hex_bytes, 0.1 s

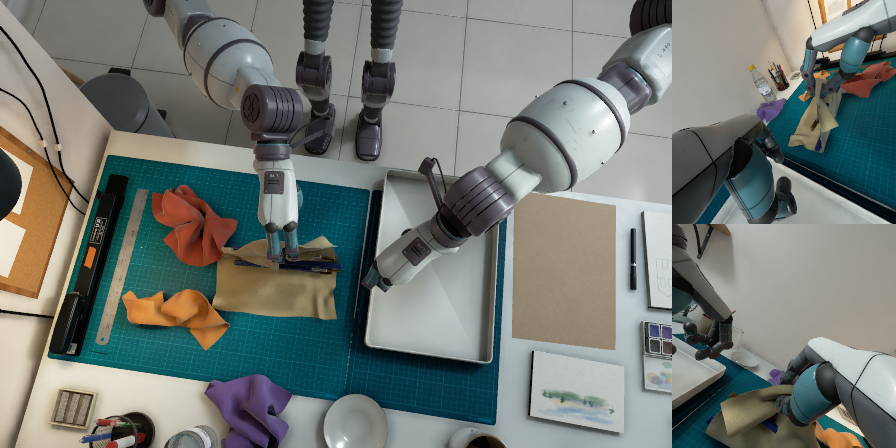R -78 898 228, 6 88 -48, -8 -47 -88, 0, tips 22 50 151, 30 69 153, 6 70 153. L 110 931 199, -7 100 5, 72 2 69, 13, tips 24 -35 133, 26 -81 135, 9 -54 93. Base. Camera 1038, 1 96 29, 100 -1 0

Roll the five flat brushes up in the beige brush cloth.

8018397F3800800800FF48008008008008008008008008007E57E07FA807801813E5B800800800800800800800800800800800800
